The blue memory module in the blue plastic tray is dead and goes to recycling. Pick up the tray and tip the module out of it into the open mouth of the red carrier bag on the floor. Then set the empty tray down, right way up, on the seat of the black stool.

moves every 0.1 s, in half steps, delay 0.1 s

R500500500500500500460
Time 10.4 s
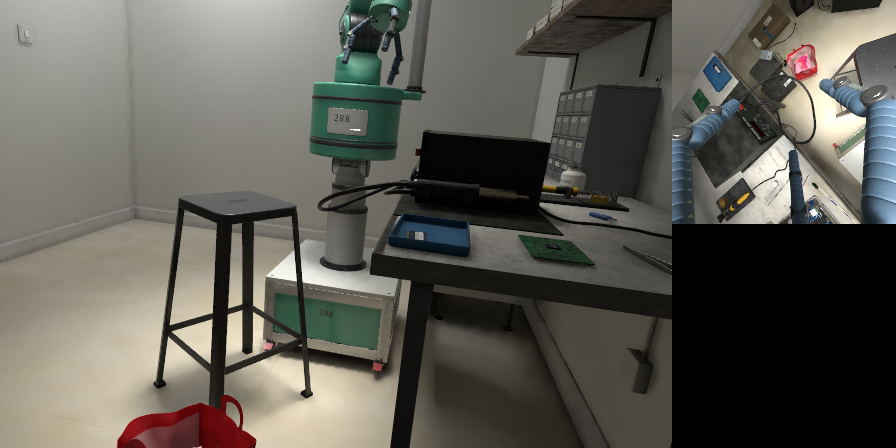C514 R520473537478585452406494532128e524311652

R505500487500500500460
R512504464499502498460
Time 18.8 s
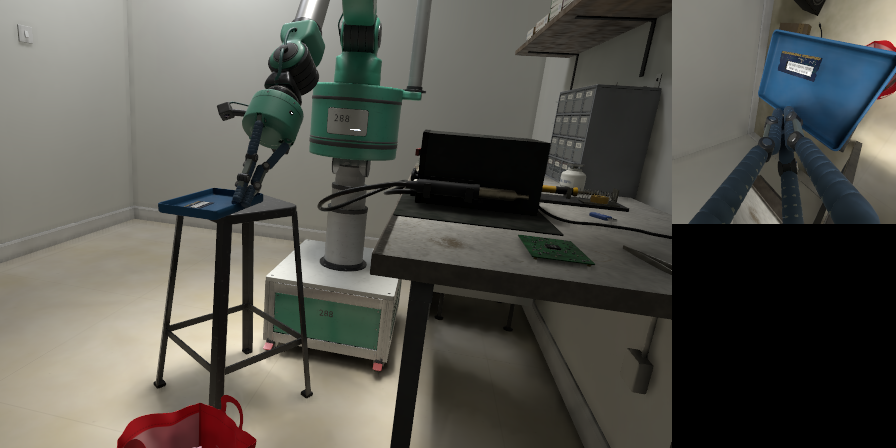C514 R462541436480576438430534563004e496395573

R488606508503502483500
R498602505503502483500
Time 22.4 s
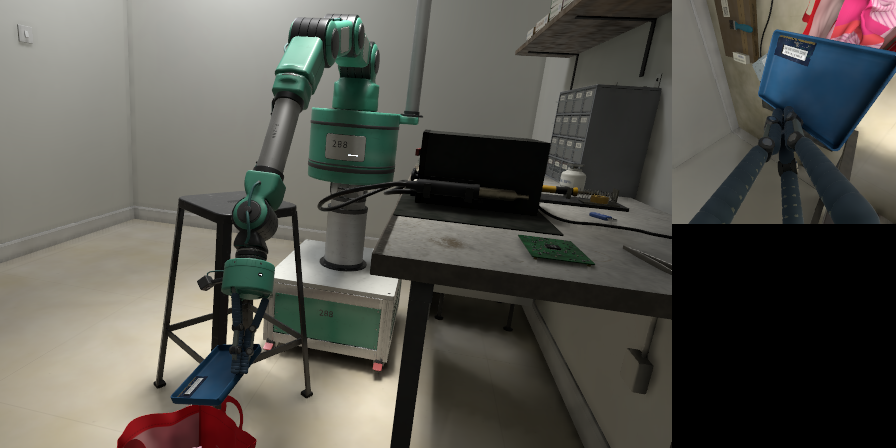C514 R464619437502582442444549567004e483460558

R501510502e498512501
R500504500e498506501
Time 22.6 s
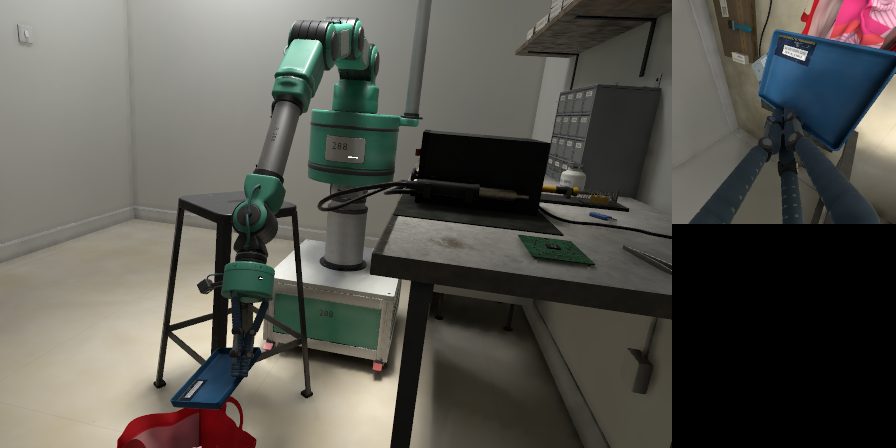C514 R464622437502582443444549567004e483462557

R500504500e497506499
R500506500e497506499
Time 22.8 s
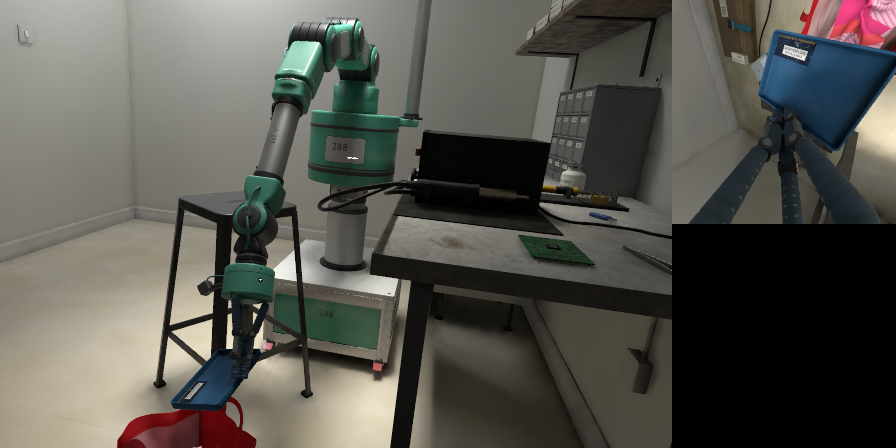C514 R464622437502582442444549567004e483462558

R500506500e498510501
Re498506501
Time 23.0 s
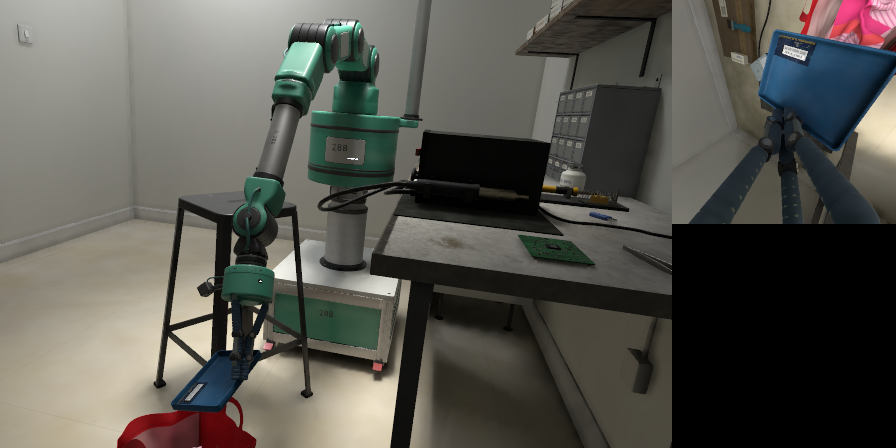C514 R464623437502582442444549567004e483463557

Re497502499
R500500500
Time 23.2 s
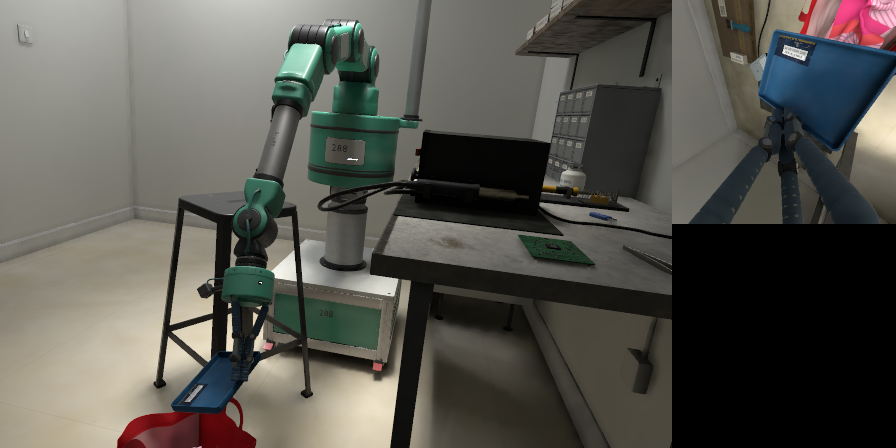C514 R464623437502582443444549567004e483464558

Re497502499
R500504500e498504501
